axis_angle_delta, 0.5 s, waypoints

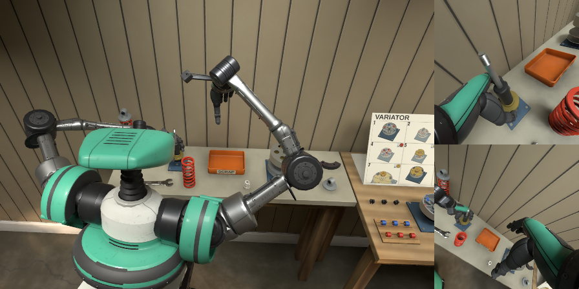R 412 -157 1226, 0 0 -100, 97 26 0, 96, tips 15 -12 123, 21 106 124, 4 106 125, -13 107 122, -28 104 102. L 515 49 889, -7 -37 -93, -98 19 0, 57, tips 15 -15 124, 24 -81 125, 7 -94 127, -10 -43 56, -22 -42 51. Base. Camera -401 -356 1812, 73 18 -66, 24 -97 1

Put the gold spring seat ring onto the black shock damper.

right position: 0.0 0.0 0.0
left position: 0.1 0.0 0.1; gripper: 7.2; thumb: 0.0 1.0 0.0; index: 0.0 -0.9 0.0; middle: 0.0 -0.5 -0.1; ring: 0.0 0.0 0.3; little: 0.1 0.3 0.3
base: 0.0 0.0 0.0
